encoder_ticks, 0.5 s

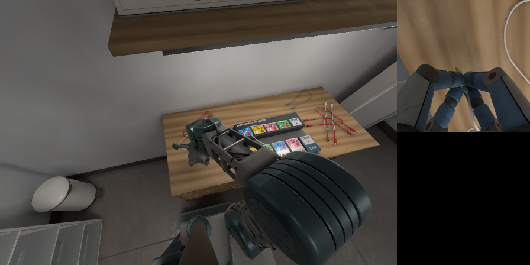R joints -80 -28 3 130 0 47 77, 0 433 81, 0 0 -100, 86 51 0, 5, tips 0 -12 155, 11 0 158, 0 12 157, -12 0 158. Torso joints 523. Base. Head 78 60. Camera -47 229 698, 10 49 -87, 98 -21 0
1137,1730,2087,3528,2045,2578,2927,5,0,-12,155,11,0,158,0,12,157,-12,0,158,523,0,0,2048,2936,2731

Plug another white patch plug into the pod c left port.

1302,1708,1979,3553,2002,2609,2641,0,0,15,136,-33,0,118,0,-30,120,32,0,118,523,0,0,2048,2936,2731
